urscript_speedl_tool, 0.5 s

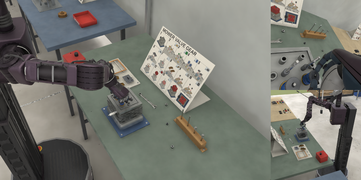R -56 921 862, -5 100 4, 93 6 -37, 9, tips 13 24 90, 16 53 91, 5 38 54, -9 35 48, -18 35 43. Base. Camera 1080, 1 70 71, 100 -1 0

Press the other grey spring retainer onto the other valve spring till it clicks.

speedl(in_tool([-0.001, -0.001, 0.016, 0.00, 0.00, 0.00]), a=5)
rq_move(255)
set_thumb([0.000, 0.000, 0.000])
set_index([0.000, -0.002, -0.001])
set_middle([0.000, 0.000, -0.002])
set_ring([0.000, 0.002, -0.002])
set_little([0.000, 0.000, -0.002])
set_base([0.000, 0.000, 0.000])
